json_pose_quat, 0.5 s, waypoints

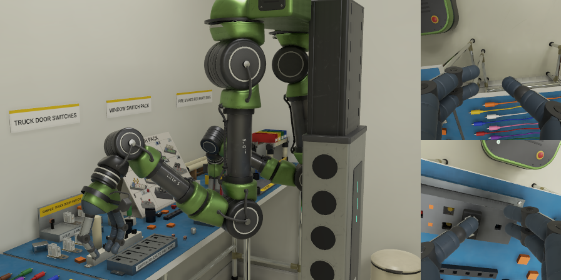R 343 -188 70, -2 9 -100, -33 94 9, 29, tips 0 -23 145, 12 23 146, -12 23 147. L 276 495 151, 0 0 -100, 21 98 0, 26, tips 0 22 146, 12 -21 147, -12 -21 146. Base. Camera -382 1245 545, 45 -88 -16, -89 -46 -1
{"right": {"position": [0.343, -0.188, 0.070], "rotation": [0.003, 0.169, -0.984, -0.047], "gripper": 0.029, "thumb": [0.000, -0.023, 0.145], "index": [0.012, 0.023, 0.146], "middle": [-0.012, 0.023, 0.147]}, "left": {"position": [0.276, 0.495, 0.151], "rotation": [0.002, 0.104, 0.995, -0.001], "gripper": 0.026, "thumb": [0.000, 0.022, 0.146], "index": [0.012, -0.021, 0.147], "middle": [-0.012, -0.021, 0.146]}, "base": [0.000, 0.000, 0.000]}

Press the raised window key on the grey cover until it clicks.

{"right": {"position": [0.342, -0.188, 0.058], "rotation": [0.005, 0.169, -0.984, -0.049], "gripper": 0.033, "thumb": [0.000, -0.028, 0.148], "middle": [-0.012, 0.024, 0.146]}, "left": {"position": [0.277, 0.494, 0.151], "rotation": [0.001, 0.104, 0.995, -0.001], "index": [0.012, -0.022, 0.147]}, "base": [0.000, -0.001, 0.000]}
